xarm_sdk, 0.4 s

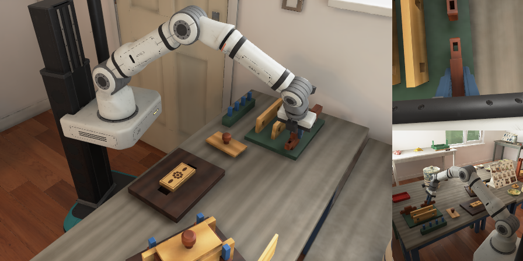R 753 23 67, 12 40 -91, 96 -29 0, 17. Base. Camera 737 -940 723, -28 76 -58, 94 34 0
arm.set_servo_cartesian([753.2, 23.4, 66.8, -179.7, -24.7, 72.8])
arm.set_gripper_position(134)
base.move(0.0, 0.0, 0.0)

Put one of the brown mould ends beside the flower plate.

arm.set_servo_cartesian([749.3, 18.4, 107.3, -179.6, -24.7, 68.4])
arm.set_gripper_position(0)
base.move(0.1, 0.0, 0.0)
